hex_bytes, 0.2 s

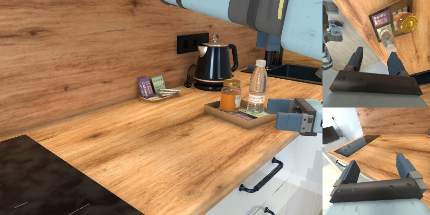R 278 240 656, -99 0 14, 14 0 99, 94. L 323 109 897, 0 100 0, -8 0 100, 64. Camera 366, 0 33 94, 100 -1 0

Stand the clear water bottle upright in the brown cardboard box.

8007FF80180080080001485065C78E80080080052F
